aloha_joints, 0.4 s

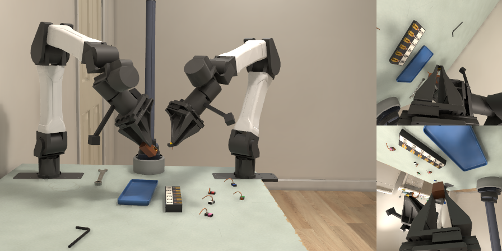R joints 41 1 104 57 48 -92, 269 -9 145, -26 65 -71, -69 -64 -33, 24. L joints 42 -24 130 29 75 -100, 315 69 161, 33 -64 -69, 40 -57 72, 9. Camera 1417 9 376, -98 8 -16, 8 100 2
[0.728, -0.421, 2.276, 0.513, 1.305, -1.738, 0.12, 0.722, 0.011, 1.823, 0.988, 0.844, -1.604, 0.32]

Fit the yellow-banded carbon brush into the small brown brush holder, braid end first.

[0.808, -0.399, 2.278, 0.526, 1.296, -1.836, 0.00, 0.717, 0.015, 1.822, 0.998, 0.836, -1.611, 0.19]
